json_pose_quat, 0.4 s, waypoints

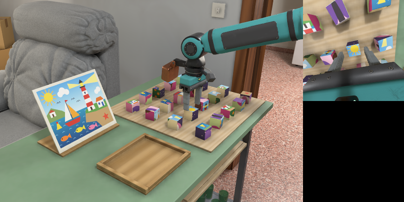R 658 67 68, 0 0 -100, 6 100 0, 62. Camera 114 1014 577, 56 -72 -42, -79 -62 1
{"arm": {"position": [0.658, 0.067, 0.068], "rotation": [0.000, -0.031, -1.000, 0.001], "gripper": 0.062}}

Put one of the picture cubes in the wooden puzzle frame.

{"arm": {"position": [0.658, 0.068, 0.041]}}
